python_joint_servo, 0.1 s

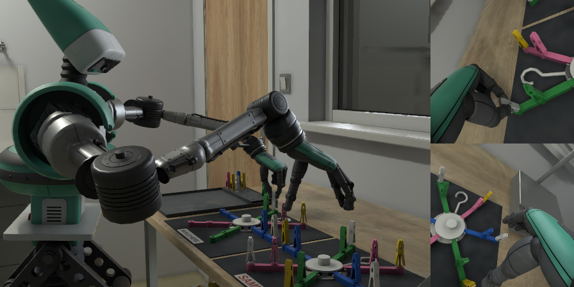R joints 61 65 -46 111 -120 79 -142, 522 -286 187, 0 0 -100, 100 0 0, 96, tips 15 -12 123, 21 106 124, 4 106 125, -13 107 122, -28 104 102. L joints 92 60 -102 79 113 -41 -34, 587 298 72, 5 -3 -100, -75 66 -5, 0, tips 15 -37 124, 16 -57 125, 7 -46 63, -10 -43 56, -22 -42 51. Torso joints 302. Base. Camera 187 -1243 441, 14 98 -13, 99 -14 -2
right.servo_j([1.073, 1.141, -0.798, 1.942, -2.099, 1.372, -2.474])
right.gripper.move(0.096)
right.move_thumb(0.015, -0.012, 0.123)
right.move_index(0.021, 0.106, 0.124)
right.move_middle(0.004, 0.106, 0.125)
right.move_ring(-0.013, 0.107, 0.122)
right.move_little(-0.028, 0.104, 0.102)
left.servo_j([1.612, 1.050, -1.776, 1.383, 1.975, -0.718, -0.601])
left.gripper.move(0.000)
left.move_thumb(0.015, -0.037, 0.124)
left.move_index(0.016, -0.057, 0.125)
left.move_middle(0.007, -0.046, 0.063)
left.move_ring(-0.010, -0.043, 0.056)
left.move_little(-0.022, -0.042, 0.051)
torso.move(0.302)
base.move(0.000, 0.000, 0.000)

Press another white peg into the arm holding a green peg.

right.servo_j([1.077, 1.133, -0.800, 1.935, -2.102, 1.377, -2.476])
left.servo_j([1.596, 1.042, -1.780, 1.369, 1.981, -0.714, -0.612])
left.move_thumb(0.020, -0.065, 0.110)
left.move_index(0.022, -0.027, 0.110)
left.move_middle(0.007, -0.045, 0.063)
left.move_little(-0.021, -0.042, 0.051)
